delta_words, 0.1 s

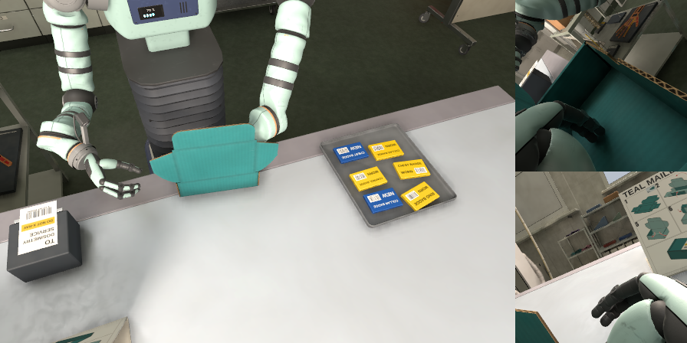R -253 639 444, 95 30 9, 10 0 -100, 32, tips 12 17 104, 17 61 106, 3 62 105. L -52 746 548, 1 100 -7, 98 1 21, 65, tips 13 -1 105, 17 -78 106, 4 -80 105. Base. Camera 1541, 3 81 59, 100 -3 0

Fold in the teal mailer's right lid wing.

R right 1 down 1 near 1 tipaway 0 open 1t500500500i500500500m500500500 L right 1 down 6 tipaway 0 open 1t500502500i500499500m500501500 B500500500
